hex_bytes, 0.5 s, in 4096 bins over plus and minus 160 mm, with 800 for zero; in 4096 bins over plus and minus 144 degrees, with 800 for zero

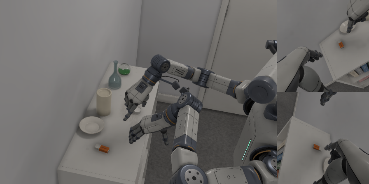R 56 841 968, -15 98 12, -63 0 -78, 72, tips 15 -12 123, 16 105 124, 6 44 74, -10 40 66, -21 39 60. L 106 793 770, 0 100 0, 98 0 -19, 96, tips 15 12 123, 21 -106 124, 4 -106 125, -13 -107 122, -28 -104 102. Camera 987, 5 61 79, 100 -8 0

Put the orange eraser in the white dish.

7929D88BE7F27F47C973D8038B280F7FE73F80F800800800800800800800800800800800800800800800000800800800800800800800800800800800800800800800
